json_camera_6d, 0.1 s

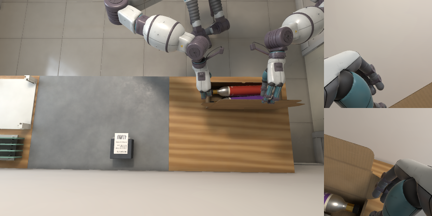R 237 -103 1069, 31 21 93, -8 98 -19, 29, tips 22 33 153, 34 83 155, 9 82 154. L 470 -53 930, 1 75 67, 3 -67 75, 28, tips 21 -34 153, 33 -82 155, 9 -82 155. Base. Camera 1234, -2 -19 -98
{"right": {"position": [0.237, -0.103, 1.069], "rotation": [0.946, 0.013, -0.323, -0.078, 0.979, -0.190], "gripper": 0.029, "thumb": [0.022, 0.033, 0.153], "index": [0.034, 0.083, 0.155], "middle": [0.009, 0.082, 0.154]}, "left": {"position": [0.470, -0.053, 0.930], "rotation": [-0.999, -0.019, 0.029, 0.034, -0.666, 0.745], "gripper": 0.028, "thumb": [0.021, -0.034, 0.153], "index": [0.033, -0.082, 0.155], "middle": [0.009, -0.082, 0.155]}, "base": [0.000, 0.000, 0.000]}

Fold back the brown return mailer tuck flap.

{"right": {"position": [0.210, -0.077, 1.045], "rotation": [0.885, 0.015, -0.466, -0.134, 0.965, -0.224], "gripper": 0.029, "thumb": [0.021, 0.033, 0.153], "index": [0.034, 0.083, 0.155], "middle": [0.009, 0.082, 0.154]}, "left": {"position": [0.470, -0.053, 0.930], "rotation": [-0.999, -0.018, 0.029, 0.034, -0.666, 0.745], "gripper": 0.028, "thumb": [0.022, -0.034, 0.153], "index": [0.033, -0.082, 0.155], "middle": [0.009, -0.082, 0.155]}, "base": [0.000, 0.000, 0.000]}
